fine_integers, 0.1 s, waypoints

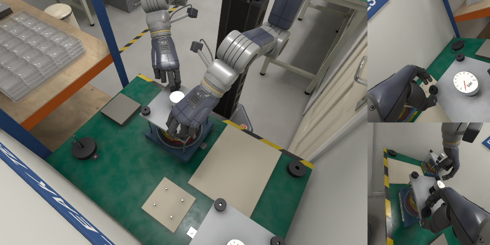R 371 -13 162, 5 5 -100, 69 72 7, 39, tips 15 20 124, 24 74 126, 6 74 125, -10 40 66, -21 39 59. L 505 124 182, 7 -3 -100, -94 34 -8, 39, tips 16 -20 124, 24 -74 125, 6 -74 125, -10 -40 66, -21 -39 60. Base. Camera 761 305 691, -44 -32 -84, -56 83 -2
37148,-1291,16231,11499,28897,1015,3895,1500,1985,12439,2351,7358,12567,613,7402,12518,-989,4010,6601,-2105,3908,5931,50533,12425,18175,-17750,25406,-997,3924,1555,-1954,12420,2413,-7373,12501,628,-7384,12507,-994,-4029,6618,-2104,-3873,6001,0,0,0

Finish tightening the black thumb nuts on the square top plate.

37133,-1248,16296,11496,28893,1017,3940,1530,1947,12460,2353,7351,12569,566,7481,12518,-993,4019,6603,-2077,3900,5931,50833,12326,17318,-18493,24776,-901,3985,1595,-1970,12425,2411,-7378,12499,603,-7386,12511,-999,-4040,6523,-2120,-3916,5962,19,14,-2
